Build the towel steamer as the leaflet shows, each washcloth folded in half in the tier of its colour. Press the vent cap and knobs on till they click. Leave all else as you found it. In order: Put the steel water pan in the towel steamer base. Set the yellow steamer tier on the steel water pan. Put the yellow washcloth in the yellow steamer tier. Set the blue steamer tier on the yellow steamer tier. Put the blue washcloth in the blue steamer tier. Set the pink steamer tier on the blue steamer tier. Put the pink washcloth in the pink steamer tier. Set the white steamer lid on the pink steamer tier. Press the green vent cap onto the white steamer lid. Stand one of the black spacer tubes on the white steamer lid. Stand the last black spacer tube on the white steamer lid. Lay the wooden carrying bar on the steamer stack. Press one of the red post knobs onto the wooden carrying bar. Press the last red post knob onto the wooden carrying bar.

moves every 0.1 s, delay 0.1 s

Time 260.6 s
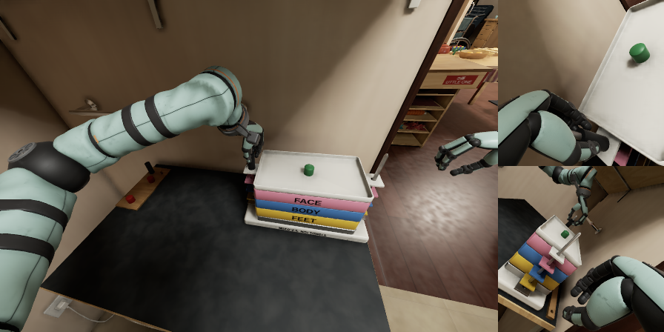C540 R605571325468594513416465542014t513526605i518553605m503553605e620559245 L498569343493600501444497417016t513475604i518448605m503446605e417542306 E514524

Li500491500m500492500
Lm501494500
Lt500503500
hold
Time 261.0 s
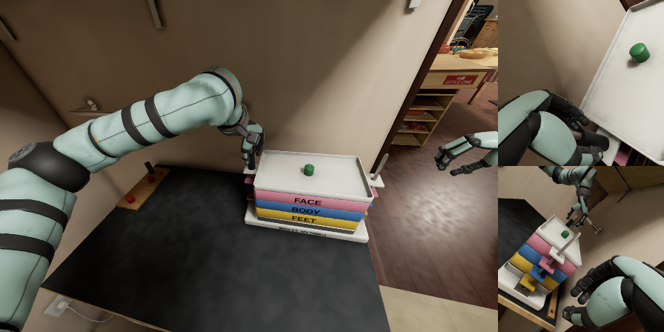C540 R605571325468594513416465542014t513526605i518553605m503553605e620559245 L498569343493600501444497417031t513482604i518439605m503438605e417542306 E514524

Lt500501500i500499500
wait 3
L499490499500501499500
L498480498499501497500
L495470497499500496500
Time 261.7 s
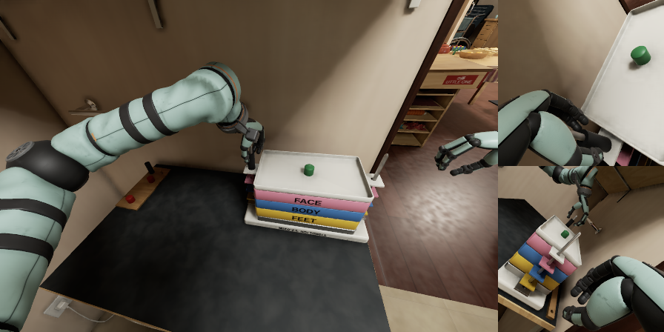C540 R605572325468594513416465542014t513526605i518553605m503553605e620559245 L498566343495600501444498417033t513483604i518438605m504438605e417542306 E514524

L490465496499499496500
L479472492500497497500
L467485487500496498500
L460497487500495499500
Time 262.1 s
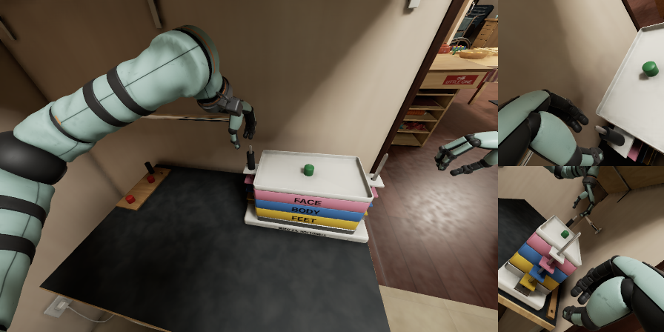C540 R605572325468594513416465542014t513526605i518553605m503553605e620559245 L492555341500600500446500416033t513483604i518438605m504438605e413536303 E514524

L459505490500495500500
L460511495499496500500
L461513498499497500500
L461515499499497500500
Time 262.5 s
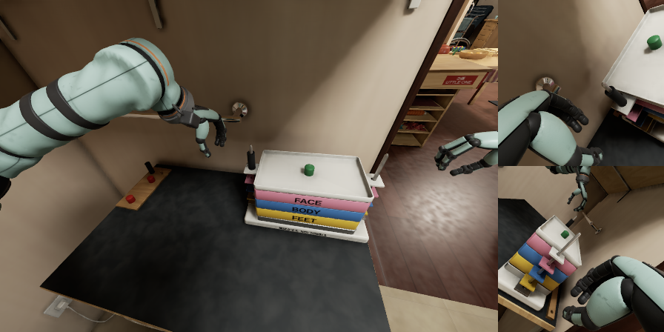C540 R605571325468594513416465542014t513526605i518553605m503553605e620559245 L475558338501600500452501412033t513483604i518438605m504438605e397535294 E514524

L461515500500496500500
L462515500500496501500
L462514501500497501500
L462514505500496500500
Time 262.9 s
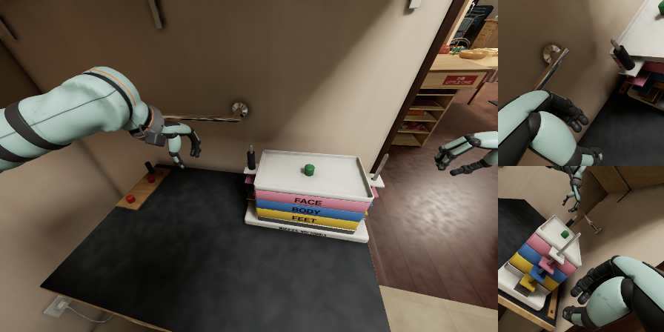C540 R606571325468594513416465542014t513526605i518553605m503553605e621559245 L458565338500600500456500410033t513483604i518438605m504438605e385536282 E514524

L463515508500495500500
L464515512500495501500
L465514515500494500500
L466514518500494500500
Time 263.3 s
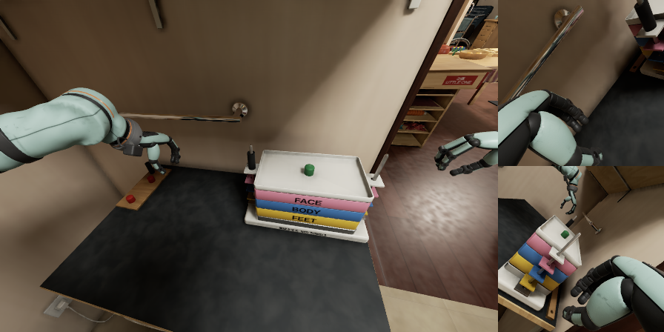C540 R606571325468594513416465542014t513526605i518553605m503553605e621559245 L442572343500600500463500407033t513483604i518438605m504438605e378534272 E514524

L467513519500494501500
L468513520500494501500
L467513520500494500500
L467513519500493500500
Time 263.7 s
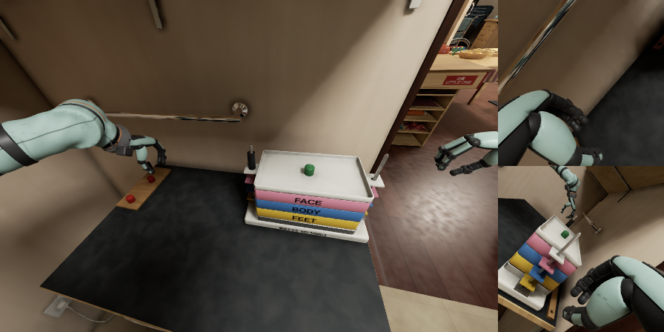C540 R606571325468594513416465542014t513526605i518553605m503553605e621559245 L428579352500600499471500404033t513483604i518438605m504438605e377535269 E514524

L468513519501493500500
L468513520501494501500
L467513520501494501500
L468513519500494500500
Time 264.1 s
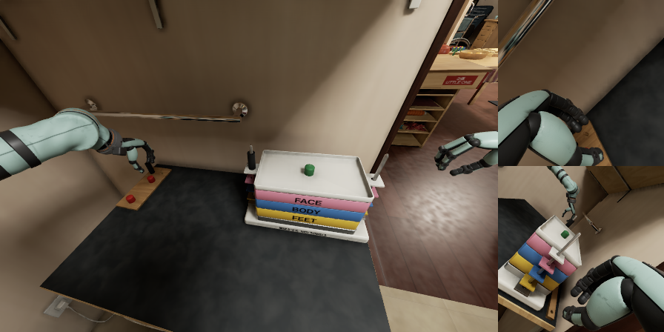C540 R606571325468594513416465542014t513526605i518553605m503553605e621559245 L413585361500600500481500402033t513483604i518438605m504438605e377538271 E514524

L468513520500494500500
L470513522501494501500
L473513525501494501500
L480512530
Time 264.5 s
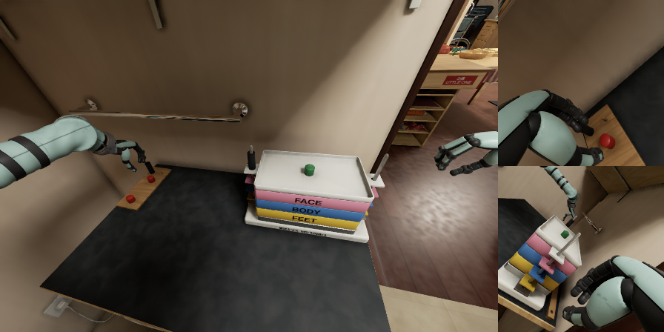C540 R606571325468594513416465542014t513526605i518553605m503553605e621559245 L400592371501600500490500401033t513483604i518438605m504438605e379543275 E514524

L487511535501498500500
L493510538
L497510535
L501513522
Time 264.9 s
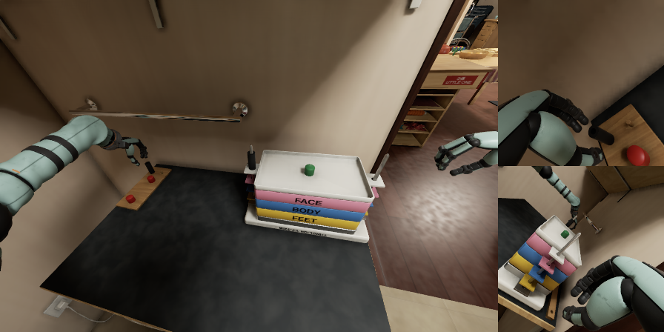C540 R606571325468594513416465542014t513526605i518553605m503553605e621559245 L394597387502600499492500400033t513483604i518438605m504438605e389553288 E514524

L502515509
L501508501
L501501498500500501500
hold
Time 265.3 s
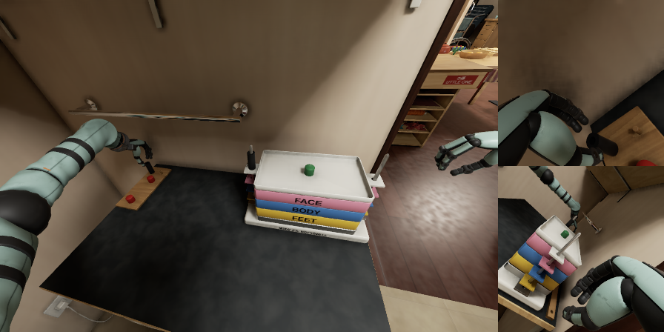C540 R605571325468594513416465542014t513526605i518553605m503553605e621559245 L394603391501600500492500400033t513483604i518438605m504438605e397557294 E514524

L501498499
hold
hold
hold
hold
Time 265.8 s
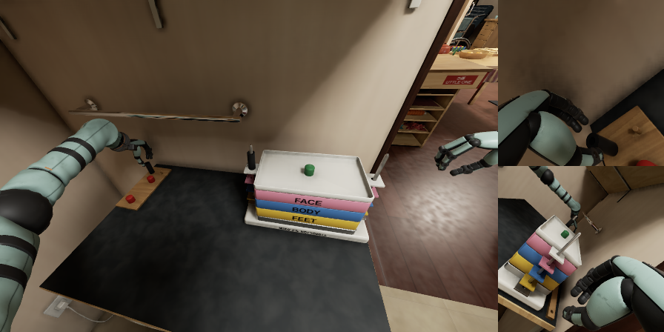C540 R605571325468594513416465542014t513526605i518553605m503553605e621559245 L394603391500600499492499400033t513483604i518438605m504438605e397557295 E514524

L501498497
L502497497
hold
hold
hold
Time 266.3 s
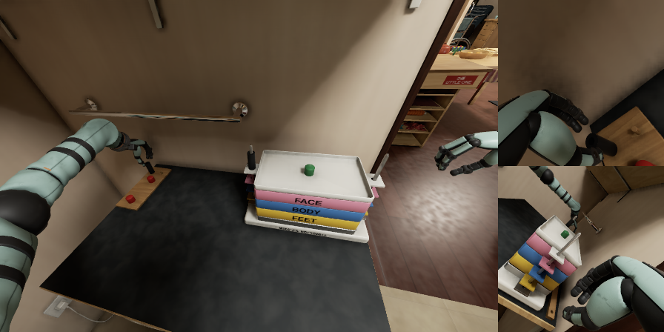C540 R606571325468594513416465542014t513526605i518553605m503553605e621559245 L394603391500600499492499400033t513483604i518438605m504438605e397557295 E514524

L500503498
L500509498501499500500
L500511497
L500509497
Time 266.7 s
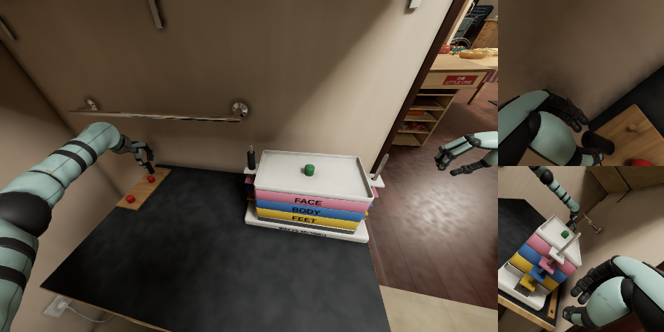C540 R605571325468594513416465542014t513526605i518553605m503553605e621559245 L394606391500600500493500400033t513483604i518438605m504438605e396558294 E514524

L500505498
hold
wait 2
Lt500495500i500505500m500504500
hold
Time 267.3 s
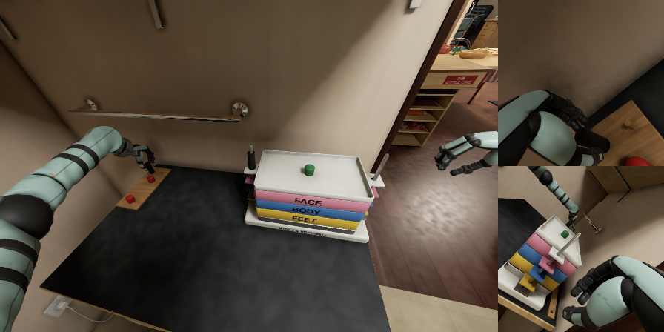C540 R605571325468594513416465542014t513526605i518553605m503553605e621559245 L394608391500600500493500400033t513483604i518438605m504438605e396560294 E514524

Lm500504500
Lt500496500i500505500m500504500
Lt500496500i500505500m500504500
Lm500504500
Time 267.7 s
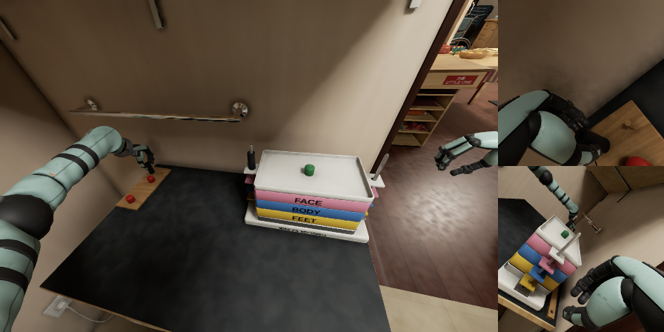C540 R606571325468594513416465542014t513526605i518553605m503553605e621559245 L394608391500600500493500400023t513478604i518443605m504442605e396560294 E514524

Lt499496500i500505500m500504500
Lt499496500i500505500m500504500
Li500505500m500504500
Lt500499500i500502500m500499500
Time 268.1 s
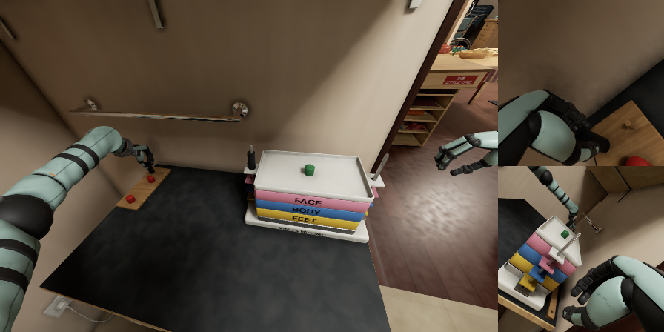C540 R605571325468594513416465542014t513526605i518553605m503553605e621559245 L394608391500600500493500400014t513475605i518448606m504447605e396560294 E514524

L500498498t501495499i499502499m500500499
Lt501491497i499504498m500502499
Lt501488496i499506497
Lt501493498i500505499
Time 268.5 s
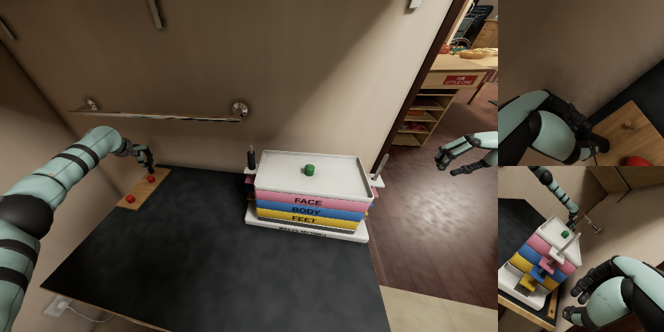C540 R606571325468594513416465542014t513526605i518553605m503553605e621559245 L394608391500600500493500400013t513474605i518449605m504447605e396560294 E514524

hold
Li500505499
hold
hold
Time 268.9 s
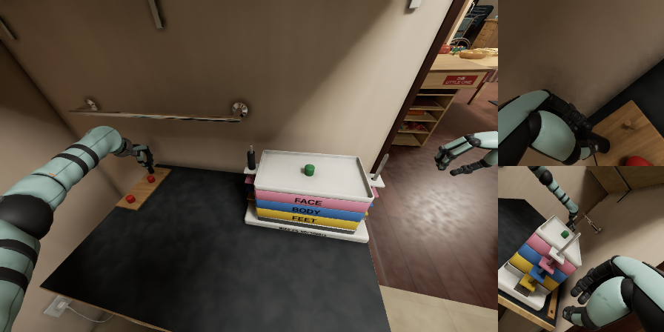C540 R605571325468594513416465542014t513526605i518553605m503553605e621559245 L394608391500600500493500400012t513473604i518449606m503447605e396560294 E514524

hold
hold
L501490498
L501481497
L501473492
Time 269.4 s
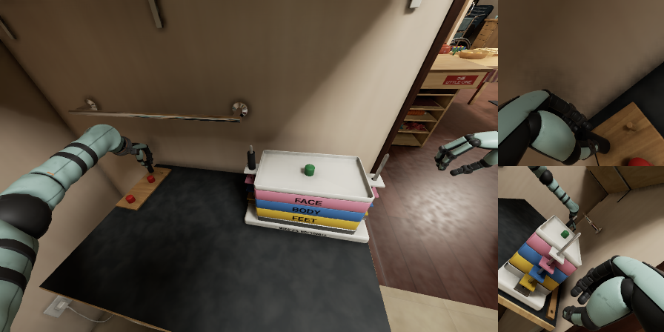C540 R605571325468594513416465542014t513526605i518553605m503553605e621559245 L394605391500600500493500400012t513473604i518450606m503447605e396559294 E514524

L502469486500501500500
L504474476500502500500e478482481
L505483467500503500500t500492498i499506498
L506487462500504500500t500491497
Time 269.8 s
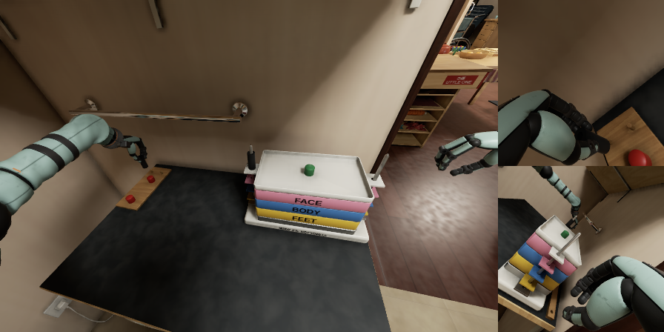C540 R605571325468594513416465542014t513526605i518553605m503553605e621559245 L395595383499600501491501400012t513473604i518450606m503447605e389553288 E514524

L507488462499504499500i499507497m500503498
L510487464499504499500t500489497i500508497m500505498
L514486466499504499500
L519483470499505499500t501489497i500507498m500504499
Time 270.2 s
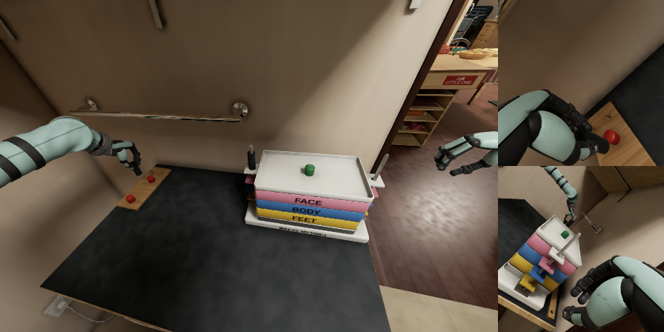C540 R606571325468594513416465542014t513526605i518553605m503553605e621559245 L399590368499600501486501401012t512473604i518451605m503448605e378543274 E514524

L524481475500505499500
L527480479500505500500
L528479482499505500500
L529479484499505499500
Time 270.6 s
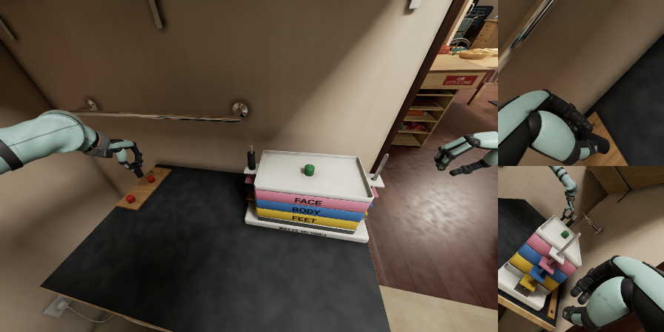C540 R606572325468594513416465542014t513526605i518553605m503553605e621559245 L410583358499600500479500402011t512473604i518451605m503447605e375535267 E514524

L530479485500505499500
L530479485500506500500
L529479484500506500500
L529479484500505499500
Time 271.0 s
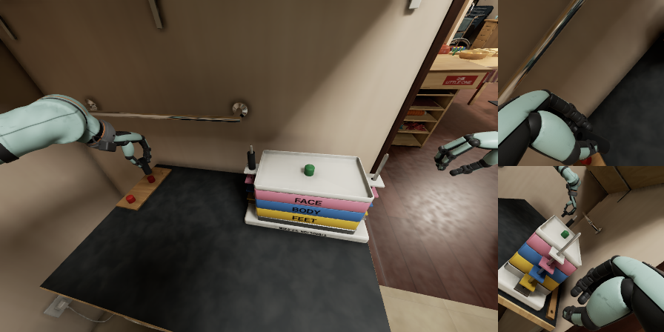C540 R606571325468594513416465542014t513526605i518553605m503553605e621559245 L423574351499600500471500404011t512473604i518451605m503447605e376532266 E514524

L529479485500505499500
L529480485499505500500
L529480484499505500500
L530480484500505499500
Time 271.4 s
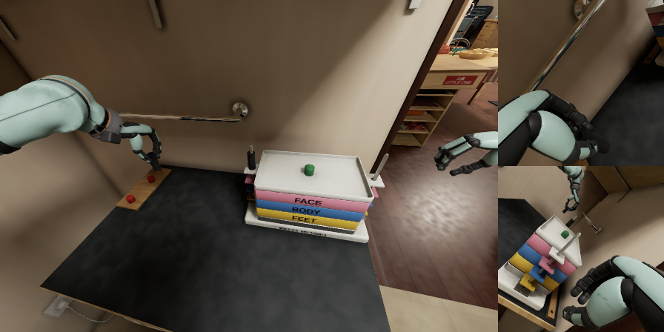C540 R606572325468594513416465542014t513526605i518553605m503553605e621559245 L435565345499600500464500407011t512473604i518451605m503447605e377532268 E514524

L530480485500505499500
L531481486500505500500
L532484486500505500500
L534487487500504500500
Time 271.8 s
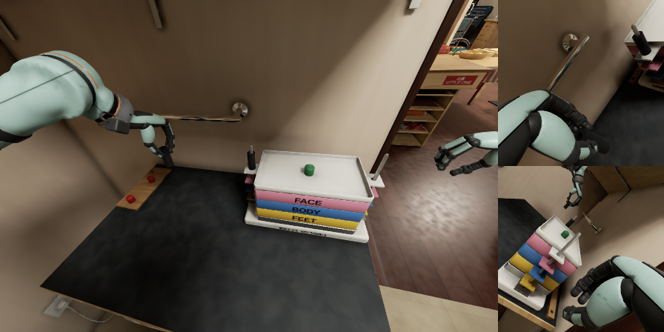C540 R606571325468594513416465542014t513526605i518553605m503553605e621559245 L449558339500600500457500410011t512473604i518451605m503447605e380534274 E514524

L535490488500504500500
L536491489500504499500
L536492489500504499500
L536493489500504500500
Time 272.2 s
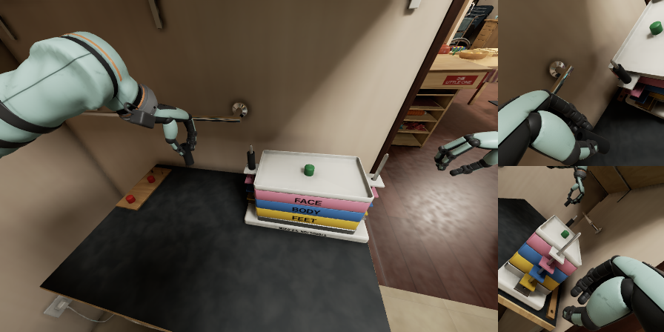C540 R605572325468594513416465542014t513526605i518553605m503553605e620559245 L464554334500600500452500413011t512473604i518451605m503447605e387535284 E514524

L535493490500504500500
L536492490500504500500
L536492489500503499500
L536493489500503499500
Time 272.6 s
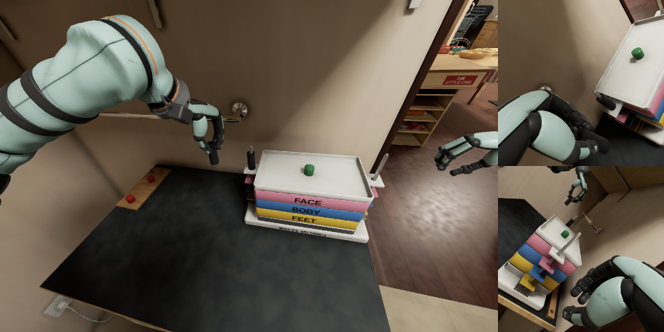C540 R605572325468594513416465542014t513526605i518553605m503553605e620559245 L480551329499600500447500415011t512473604i518451605m503447605e398534294 E514524

L535493489500504499500
L535493490500504500500
L535492490500504500500
L536492489500504499500
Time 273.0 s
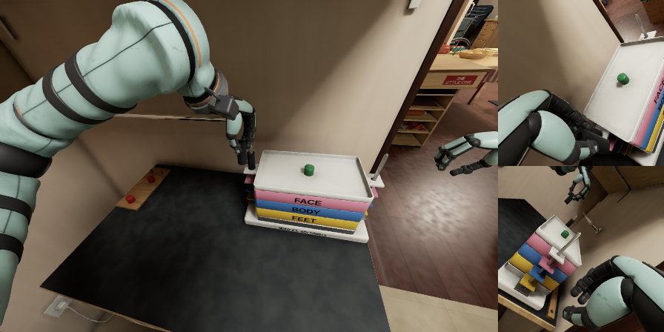C540 R605572325468594513416465542014t513526605i518553605m503553605e620559245 L496549325499600500442499418011t512473604i518451605m503447605e411531301 E514524

L536493490501504499500
L535494492501503499500
L536495493500503499500
L536495496500503500500
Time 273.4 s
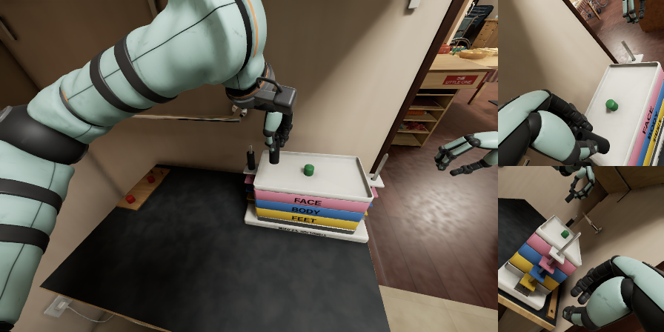C540 R605572325468594513416465542014t513526605i518553605m503553605e620559245 L513546321500600500438500422011t512473604i518451605m503447605e426528306 E514524

L536496499500503500500
L537497500501503499500
L536498501501503499500
L536498501500503499500
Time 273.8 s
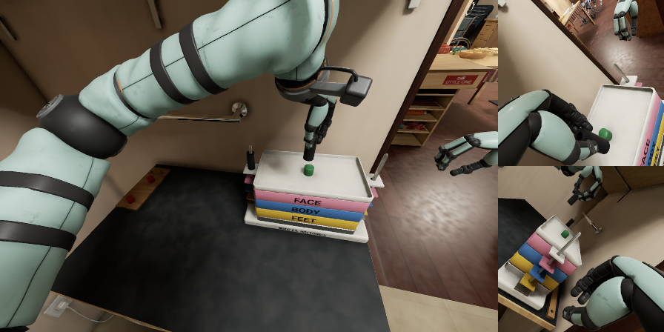C540 R605572325468594513416465542014t513526605i518553605m503553605e620559245 L529546321499600500435499424011t512473604i518451605m503447605e442526307 E514524

L536498502500503499500
L536498502501503499500t502489497e538508496
L536498502501503499500
L536499502501503499500
